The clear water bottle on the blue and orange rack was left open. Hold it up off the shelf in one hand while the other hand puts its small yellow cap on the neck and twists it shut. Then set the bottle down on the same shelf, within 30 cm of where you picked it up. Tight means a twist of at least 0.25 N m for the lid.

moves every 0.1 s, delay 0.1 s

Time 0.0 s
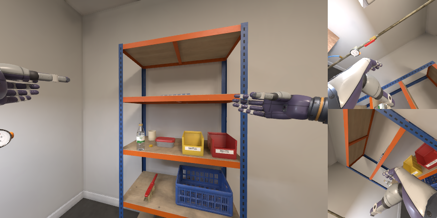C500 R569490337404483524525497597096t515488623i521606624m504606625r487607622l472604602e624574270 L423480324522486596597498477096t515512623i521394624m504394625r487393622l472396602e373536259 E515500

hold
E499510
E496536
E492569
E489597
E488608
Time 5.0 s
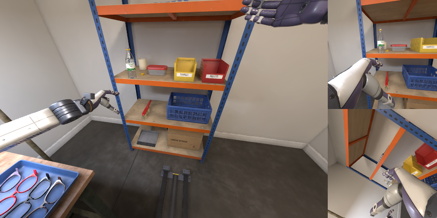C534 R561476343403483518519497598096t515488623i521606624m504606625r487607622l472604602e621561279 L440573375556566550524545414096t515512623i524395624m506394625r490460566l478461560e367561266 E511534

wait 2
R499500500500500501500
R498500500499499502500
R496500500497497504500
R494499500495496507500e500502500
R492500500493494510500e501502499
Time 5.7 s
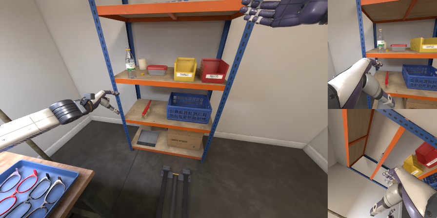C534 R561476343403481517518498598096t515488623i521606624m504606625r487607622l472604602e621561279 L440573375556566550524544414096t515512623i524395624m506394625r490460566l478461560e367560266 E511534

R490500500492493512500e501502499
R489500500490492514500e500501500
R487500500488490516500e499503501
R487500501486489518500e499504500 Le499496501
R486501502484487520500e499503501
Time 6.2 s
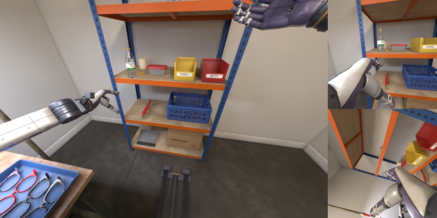C534 R557474342407465510506514599096t515488623i521606624m504606625r487607622l472604602e621561279 L440572375556566550524544414096t515512623i524395624m506394625r490460566l478461560e367560266 E511534

R486503502482486522500e500505499
R486504503479485524500e500506499
R485505504476483525500e499506500
R486508505474482527500e499505501
R486510507472481528500e499507500
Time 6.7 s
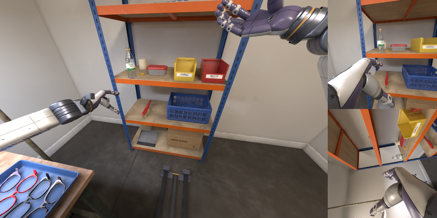C534 R550475343427432506469541586096t515488623i521606624m504606625r487607622l472604602e621564279 L440573375556566550524544414096t515512623i524395624m506394625r490460566l478461560e367560266 E511534

R487512509470480529500e499507500
R487514510468478530500e499505500
R487519511466478531500
R487522513463476532500
R487525515462476532500
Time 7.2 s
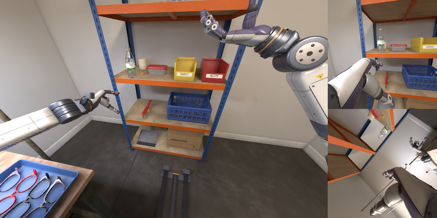C534 R544480349462412528422547542096t515488623i521606624m504606625r487607622l472604602e620566279 L440572375556566550524544414096t515512623i524395624m506394625r490460566l478461560e367559266 E511534

R487529516461476533500
R487533516459475535500
R488536515458476535500
R487539515457475536500
R487542514458477536500e499508499
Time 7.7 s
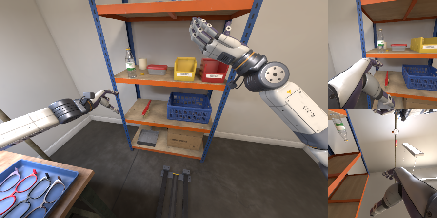C534 R539495358488433573401501485096t515488623i521606624m504606625r487607622l472604602e620569279 L440572375556566550524544414096t515512623i524395624m506394625r490460566l478461560e367559266 E511534

R486544513458478537500e497511500
R487545512459479538500e499507499
R487547511458480539500e499507499
R488549509459483539500e499506499
R490549507460485539500e500506498
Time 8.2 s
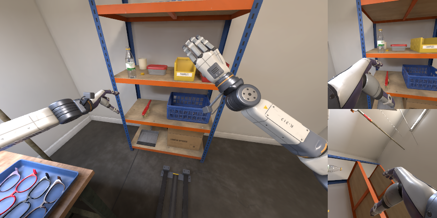C534 R533519365481488597433429478096t515488623i521606624m504606625r487607622l472604602e619574278 L440572375556566550524544414096t515512623i524395624m506394625r490460566l478461560e367559266 E511534

R491549505462487538500e500506498
R493548504463490538500e500506498
R494547503464492537500e500506498
R495548501466495537500e501504498
R497547500468497535500e500505498
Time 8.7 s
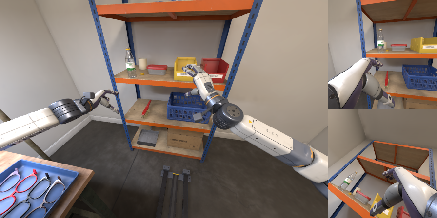C534 R528544367454527585493404527096t515488623i521606624m504606625r487607622l472604602e619577278 L440572375556566550524544414096t515512623i524395624m506394625r490460566l478461560e367559266 E511534

R499545499470499533500e500505498
R500544498471501531500e500505498
R502542497474503528500e500503499
R502541495476505526500e500503499
R503538495479506524500e500503499
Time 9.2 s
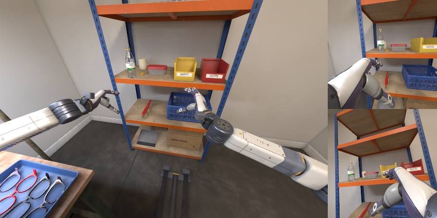C534 R526567366435534568539438568096t515488623i521606624m504606625r487607622l472604602e619580277 L440572375556566550524544414096t515512623i524395624m506394625r490460566l478461560e367559266 E511534

R504534495481506521500e499503499
R504531495483506519500e500503499
R504528494485506516500e500502499
R504525494487506514500e499501500
R504521495489506511500e500501500
